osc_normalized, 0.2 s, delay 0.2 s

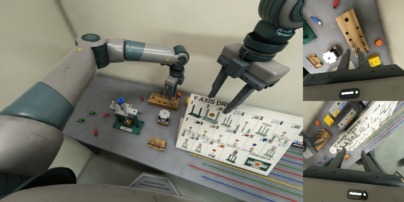R 404 -180 1107, 0 0 -100, -87 -50 0, 61. L 606 -38 891, 0 0 -100, 90 -44 0, 27. Base. Head 9 50. Camera 132 10 1400, 63 10 -77, 15 -99 0

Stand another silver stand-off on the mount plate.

[0.000, 0.000, 0.000, 0.000, 0.000, 0.000, 0.05, -0.001, -0.001, -0.069, 0.000, 0.000, 0.000, 0.59, 0.000, 0.000, 0.000, 0.000, 0.000]
